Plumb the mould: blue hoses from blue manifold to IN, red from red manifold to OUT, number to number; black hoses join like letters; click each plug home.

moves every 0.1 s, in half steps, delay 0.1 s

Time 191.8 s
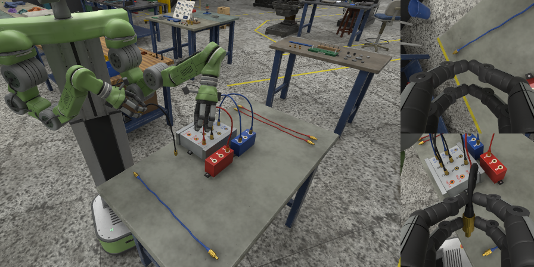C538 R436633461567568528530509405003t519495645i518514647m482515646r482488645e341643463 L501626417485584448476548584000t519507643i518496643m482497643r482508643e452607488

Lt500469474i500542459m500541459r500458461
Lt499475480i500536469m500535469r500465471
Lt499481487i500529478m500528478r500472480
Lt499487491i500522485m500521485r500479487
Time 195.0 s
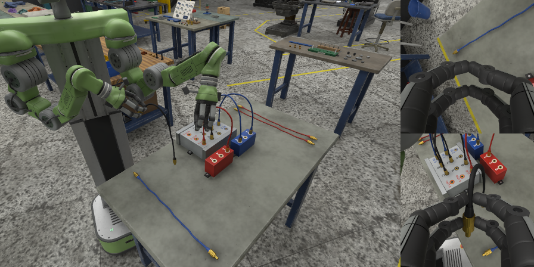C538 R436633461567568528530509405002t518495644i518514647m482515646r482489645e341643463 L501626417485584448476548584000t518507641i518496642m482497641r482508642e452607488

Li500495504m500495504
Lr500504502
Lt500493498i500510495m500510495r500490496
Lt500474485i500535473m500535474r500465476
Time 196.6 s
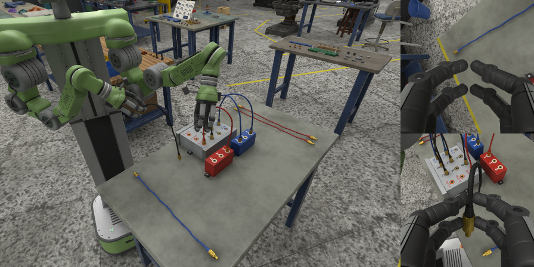C538 R436633461567568528530509405002t518495644i518514647m482515646r482489645e341643463 L501626417485584448476548584004t518512644i518492645m482493644r482512644e452607488

Lt500465476i500544460m500544460r500455462
Lt500462468i500546447m500546448r500453450
Lt500470475i500541459m500540460r500459462
Lt500476481i500535468m500534470r500465471
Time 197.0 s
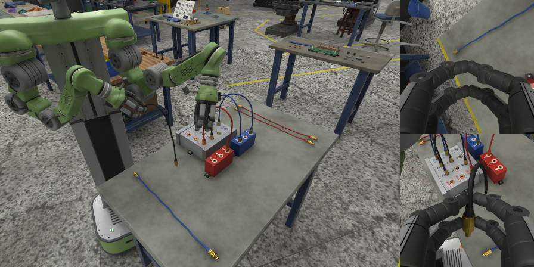C538 R436633461567568528530509405002t518495644i518514647m482515646r482489645e341643463 L501626417485584448476548584000t518505641i518496642m482499640r482507641e452607488

Lt500482487i500529477m500527479r500471480
Lt500488492i500522485m500520486r500479487
Lt500494496i500514492m500512492r500486493
Lt500499500i500506498m500504498r500495498
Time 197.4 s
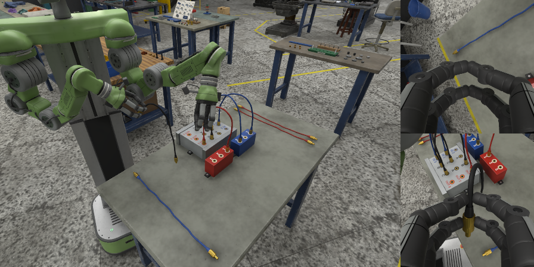C538 R436633461567568528530509405002t518495644i518514647m482515646r482489645e341643463 L501626417485584448476548584000t518506640i518496642m482498641r482508641e452607488

Lt500505503i500496503m500496503r500504503
Lt500505503i500495504m500495504r500506504
Rt500541465 Lm500496503r500505503
Lt500491496i500512494m500512494r500488494
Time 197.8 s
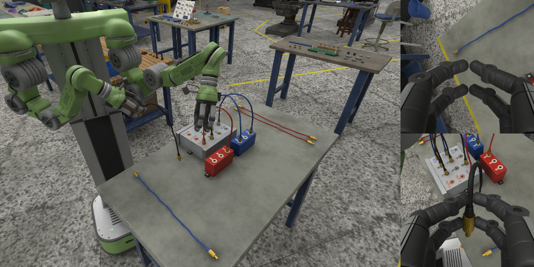C538 R436633461567568528530509405002t518495644i518513647m482515646r482489645e341643463 L501626417485584448476548584003t518511644i518492646m482493644r482512645e452607488

Lt500472483i500536471m500536472r500463473
Lt500461469i500548447m500548449r500451451
Lt500466473i500544453m500543455r500455457
Lt500472479i500539463m500537466r500461467
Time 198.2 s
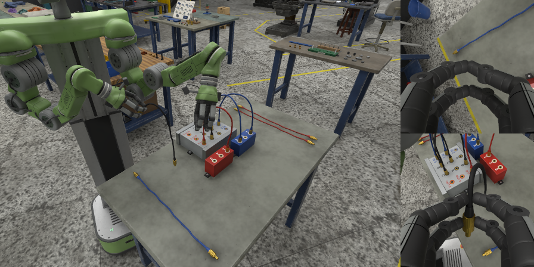C538 R436633461567568528530509405002t518496644i518513647m482515646r482489645e341643463 L501626417485584448476548584000t518504641i518496643m482499640r482507641e452607488

Lt500479484i500534472m500531474r500467475
Lt500484489i500527480m500524482r500474482
Lt500491494i500519488m500517489r500482489
Lt500497498i500511494m500508495r500490495
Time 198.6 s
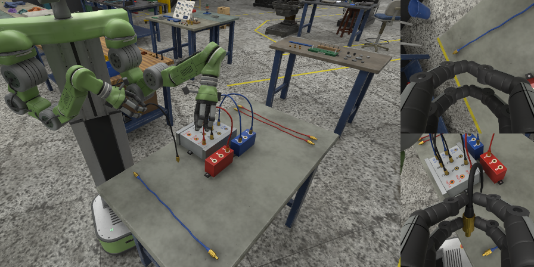C538 R436633461567568528530509405002t518496644i518513647m482515646r482489645e341643463 L501626417485584448476548584000t518505641i518496643m482498641r482508642e452607488

Lt500502501i500501500m500500501r500499500
R494506500496500498500 Lt500505502i500497502m500496502r500502502
R492524493486500495500 Lt500517504i500483505m500482505r500515504
R489544485482502497500 Lt500531504i500466505m500465505r500530505
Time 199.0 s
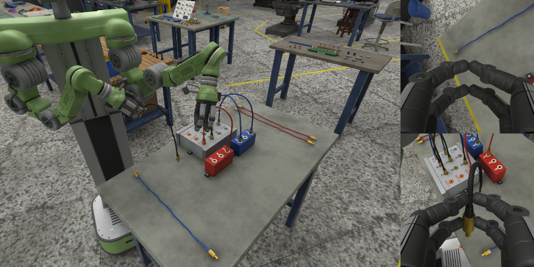C538 R436634460568568527530507405002t518496644i518513647m482515646r482489645e341643463 L501626417485584448476548584000t518510642i518494644m482495643r482510643e452607488

R487562477486504501500 Lt500532502i500463503m500462503r500533503
R482570467494504506500 Lt500521501i500474500m500474501r500523501
R477574456497504510500 Lt500508500i500489498m500488499r500510499
R467570450497502512500 L494500502t500501500m500498499r500502499
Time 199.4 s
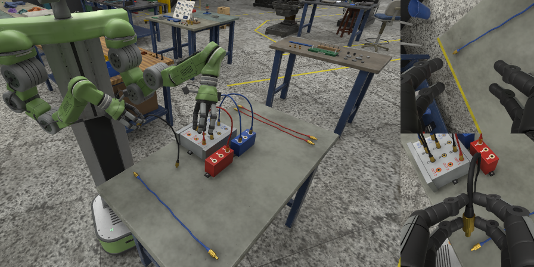C538 R433649453566572519528500404002t518496644i518513647m482515646r482489645e334650465 L501626417485584448476548584070t518543646i518458648m482458647r482542647e452607488

R456560445495498514500 L492506503502498500500t500498500i500501499
R444548440493492516500 L486514507504494500500m500502500r500499500
R438536434493488520500 L479522513508490501500t500498500i500502499r500499500
R436530430493486522500 L471534516510486501500i500502500r500498500
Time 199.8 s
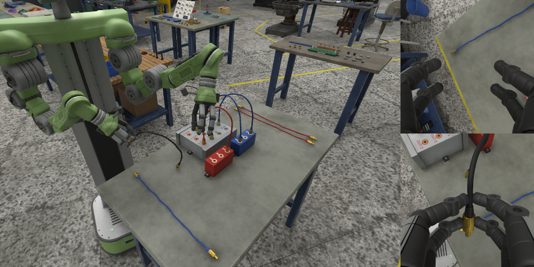C538 R424659442559579519531500405002t518496644i518513647m482515646r482489645e332651465 L500628418487585449473546585067t518542646i518458647m482458646r482542646e451609488

R437526426493484522500 L465544518512482501500t500498500m500501500
R441526420491482519500 L459554521516480503500m500501500
R449528416489480519500 L456560525518476503500
R459534417489478519500 L452566529520474503500m500501500r500499500
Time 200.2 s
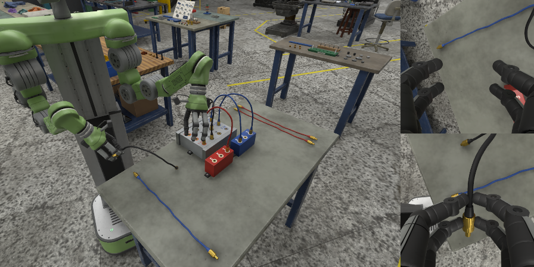C538 R411667424542588521544500410002t518496644i518513647m482515646r482489645e334645459 L492640423493590457459536584064t518540646i518460647m482459647r482540646e444624490

R469538416489478519500 L450570531522474503500t500499501i500501500m500501500
R480542414487478519500 L450572531524474502500r500499500
R488546415487476517500 L448574531524472502500m500501500
R494548415487476515500 L448576533522470503500
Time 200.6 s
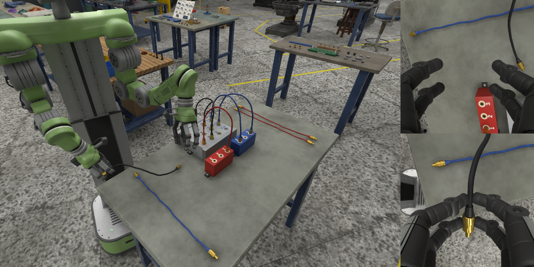C538 R406676406527594520559500419001t518496644i518513647m482515646r482489645e342643448 L481656429499596471442523578062t518539647i518460647m482460647r482540646e434635493

R502550416485478515500 L450576533522472503500
R510552416483478515500 L452574533522472503500
R515552419483478515500 L454570531522474503500
R519552419483478513500 L456566529520476503500
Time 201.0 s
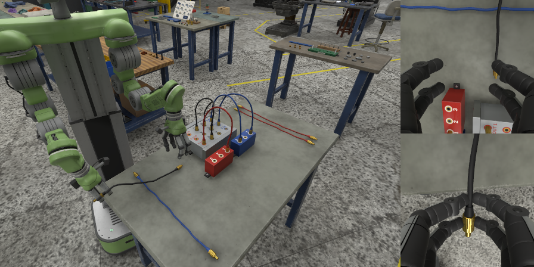C538 R406686390515598516570501429001t518496644i518513647m482514646r482488645e349645439 L473669435501599484428512569062t518539647i518461647m482460647r482540646e427640497

R523554421483480511500 L460562525518478503500
R527552426481480511500 L466554524516480501500
R526548434481482509500 L471544520514482501500
R524540443484484507500 L477534517510488501500
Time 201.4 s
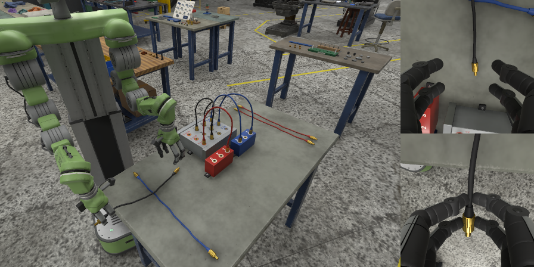C538 R411697374504600508580501440001t518496644i518513647m482514646r482488645e358647428 L465682440502600497418503558062t518539647i518461647m482461647r482540646e422644502

R519532455486488505500 L483522513506492502500
R514520471490492503500 L489512507504494502500
R509508489 L494504504502498500500
R504502498496498500500 L498500502
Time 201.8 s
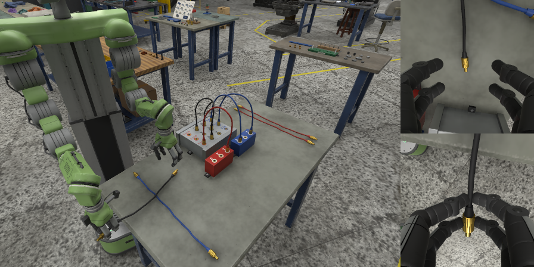C538 R414703365500600501584501447001t518496644i518513647m482514646r482488645e363647423 L463686442501600501415500553062t518539647i518461647m482461647r482540646e420644503

Rt500540466
hold
L498498502
hold
R502496502
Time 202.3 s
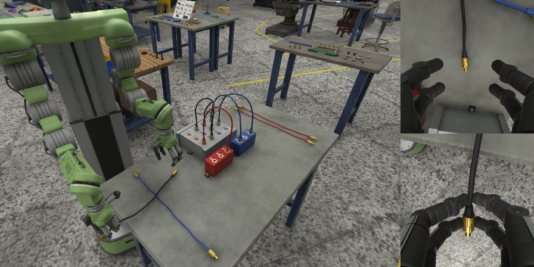C538 R414703365500600500585500447001t518497644i518513647m482514646r482488645e364647423 L463686442501600501415500553062t518539647i518461647m482461647r482540646e420645503

hold
hold
hold
hold
L500518500500498500500t500495500i500505500m500505500r500495500
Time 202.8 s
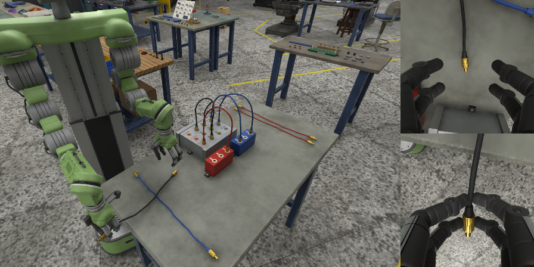C538 R415703365500600500585500447001t518497644i518513647m482514646r482488645e364647423 L463686442501600501415500553062t518539647i518461647m482461647r482540646e420645503

L500540498500494500500t500489500i500511500m500511500r500489500
R500500502i500441441 L502560498500492500500t500488500i500512500m500512500r500488500
L502570496500492500500t500487500i500513500m500512500r500488500
L502576496500490500500t500494500i500506500m500510500r500490500
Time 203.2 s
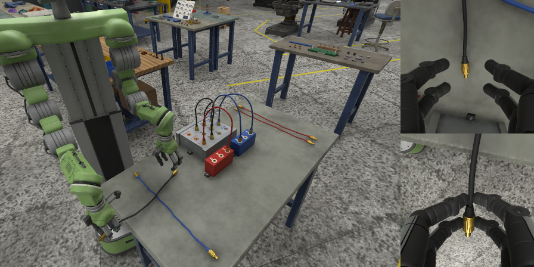C538 R415703365500600500585500447002t519496644i518514647m482515646r482489645e364647423 L463698442500600502413499549038t518526647i518472647m482472647r482528647e420650503

L502570498498490500500t500495500i500506500m500505500r500495500
L502560500498492498500t500499500i500502500m500501500r500499500
L500548500t500491497i500512496m500510497r500490497
L498536500t500499500i500502500m500502500r500498500
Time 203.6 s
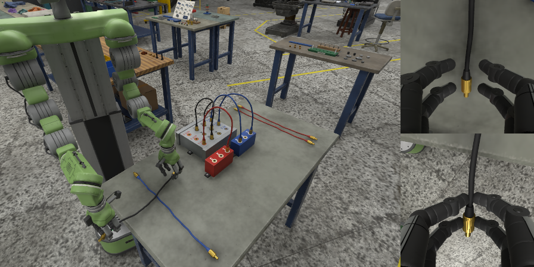C538 R415703365500600500585500447002t519496644i518514647m482515646r482489645e364647423 L464710441501600502410500544029t518522647i518477647m482477647r482523647e420655503

L498528502t500493498i500509497m500509498r500491498
L498516502t500503501i500497501m500497501r500503501
Li500497501
R498498502 Lt500505501
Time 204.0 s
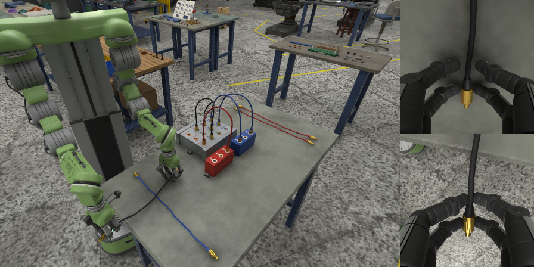C538 R415703365500600500585500447002t519496644i518514647m482515646r482489645e364647423 L464714441501600501410500544018t518517645i518483645m482482646r482518645e420657504

Lt500505502r500502501
Lt500505502i500496502m500498501r500502501
L498504504i500495502
L499506508t500505502
L499506510i500495501
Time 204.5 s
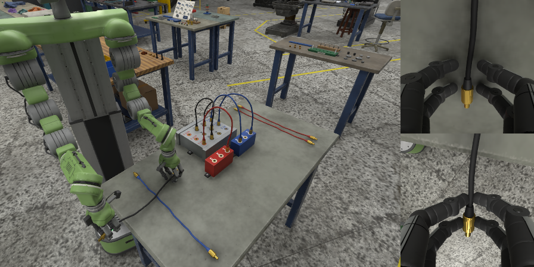C538 R415703365500600500585500447002t519496644i518514647m482515646r482489645e364647423 L464714441501600501410501544023t519520646i518481646m482479647r482521646e420657504

L499506510r500501501
Li500496501
Lt500504501
hold
L500506506502500500500t500499501i500501501m500503500r500497500
Lt500495500i500505500m500506500r500495500
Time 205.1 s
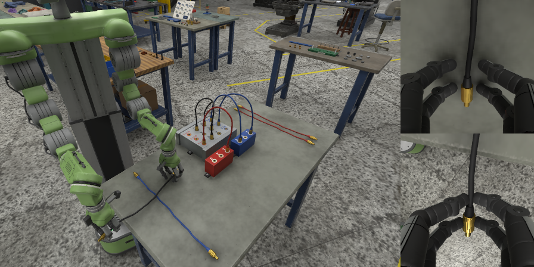C538 R415703365500600500585500447002t519496644i518514647m482515646r482489645e364647423 L464714441501600501410500544027t519521647i518478647m482479647r482521647e420657504

Lr500494500
Lt500493500i500506500m500506500r500494500
Lt500494500i500506500m500506500r500494500
Lt500494500i500505500m500501500r500499500
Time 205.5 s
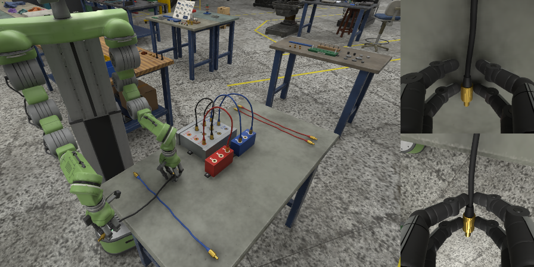C538 R415703365500600500585500447002t518496644i518514647m482515646r482489645e364647423 L464714441501600501410500544019t519517647i518482647m482484647r482516647e420657504

Lt500494499i500506499
Lt500494500i500506500
Lt500495500
Lt500495500i500505500
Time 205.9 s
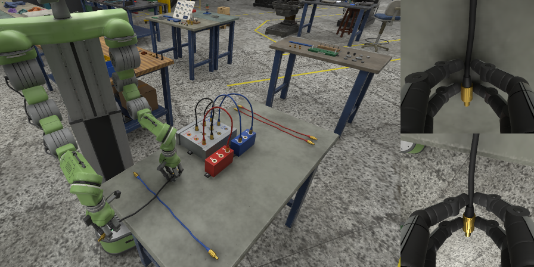C538 R415703365500600500585500447002t518496644i518514647m482515646r482489645e364647423 L464714441501600501410500544006t519510647i518489647m482484647r482516647e420657504

Lt500493499i500506499
Li500507499
Lt500497499i500503499m500502499r500498499
Lt500479488i500529484m500528486r500472486
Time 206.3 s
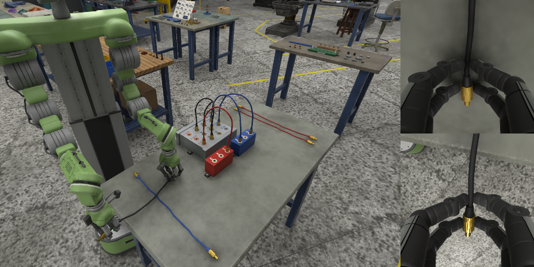C538 R415703365500600500585500447002t518496644i518514647m482515646r482489645e364647423 L464714441500600501410500544004t519510648i518489648m482484647r482516647e420657504

Lt500463474i500548461m500548465r500452465
Lt499454459i500556439m500556444r500444444
L498506504t499454461i500556440m500555446r500445446
R500496502 L498492504
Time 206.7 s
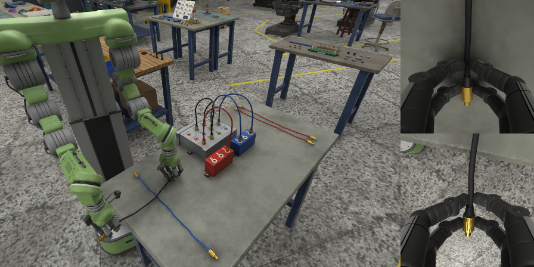C538 R415703365500600500585500447002t518496644i518514647m482515646r482489645e364647423 L464714441500600501410500544003t519509647i518490647m482487646r482513646e420657504

R500490504 L498474502i500556441
R497468514500500496500 L502454494498502500500
R496444526499498492500 L505442486e513492483
R496426534497496486500 L512428475494506502500
